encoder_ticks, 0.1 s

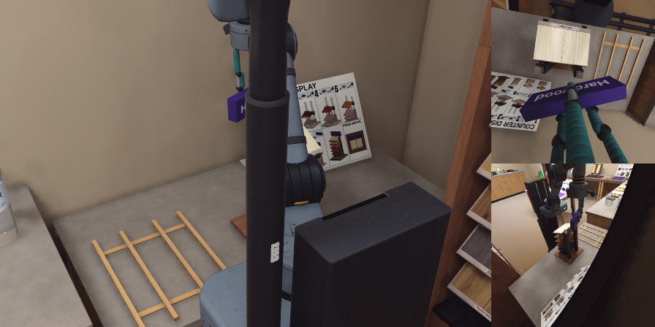R joints 25 -8 33 46 -48 129 65, 579 -197 404, -3 -3 -100, -77 63 1, 41. Torso joints 778. Base. Camera -567 495 1037, 73 -43 -53, -51 -86 0
2337,1959,2418,2570,1497,3516,2787,41,778,0,0,2048

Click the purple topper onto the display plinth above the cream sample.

2356,1987,2375,2632,1527,3482,2917,30,778,0,0,2048
